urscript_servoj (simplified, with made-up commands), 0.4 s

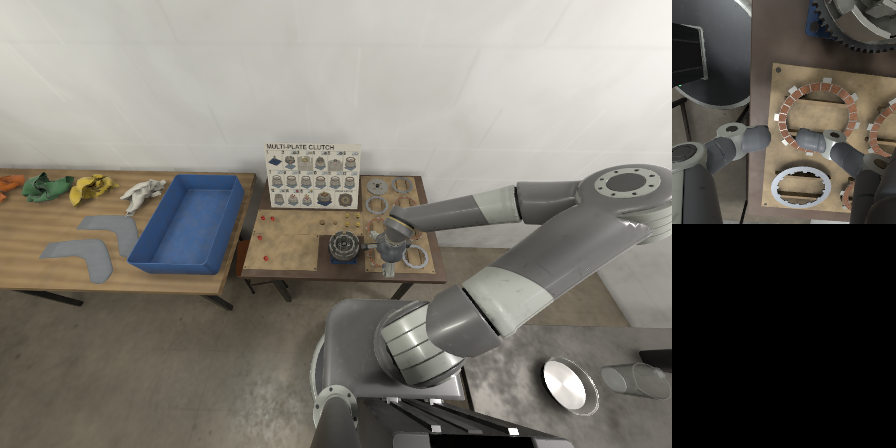R joints 64 58 63 144 -104 56 52, 371 -19 59, 0 1 -100, 100 7 0, 24, tips 0 -25 158, 30 125 157, 0 22 160, -30 123 158. Torso joints 844. Camera 10 158 874, 55 1 -84, 3 -100 0
servoj([1.1182, 1.0053, 1.0941, 2.5054, -1.8186, 0.9828, 0.9122])
rq_move(214)
set_thumb([0.000, -0.025, 0.158])
set_index([0.030, 0.125, 0.157])
set_middle([0.000, 0.022, 0.160])
set_ring([-0.030, 0.123, 0.158])
set_torso([0.844])

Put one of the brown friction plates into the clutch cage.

servoj([1.0911, 1.0423, 1.0255, 2.4985, -1.9053, 0.9743, 1.0216])
rq_move(213)
set_index([0.030, 0.126, 0.156])
set_ring([-0.030, 0.125, 0.157])
